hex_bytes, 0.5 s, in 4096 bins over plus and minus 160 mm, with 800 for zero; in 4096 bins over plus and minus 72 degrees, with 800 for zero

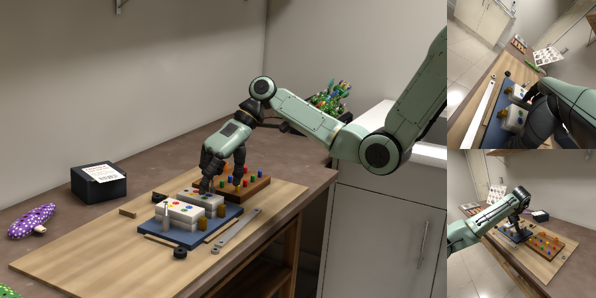R 18 571 1348, -12 99 4, -72 -6 -69, 68, tips 20 -4 149, 19 115 150, 8 52 89, -14 48 79. Base. Camera 1477, 2 33 94, 100 -5 0

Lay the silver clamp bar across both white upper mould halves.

8646DA7C983E8179D5A848058C579380E72375D800800800800800800800800800
